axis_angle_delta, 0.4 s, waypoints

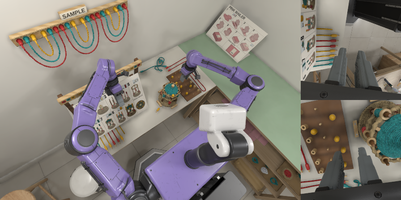R 438 -405 197, 0 1 -100, 0 100 1, 27. L 470 67 312, -50 1 -87, -87 2 50, 19. Base. Camera 122 215 1096, 31 -33 -89, -59 -80 9

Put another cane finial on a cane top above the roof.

right position: 6.0 -3.9 -13.1; rotation: -0.03 -0.02 1.00 20.2; gripper: 3.0
left position: 0.1 0.0 0.0
base: 0.0 0.0 0.0
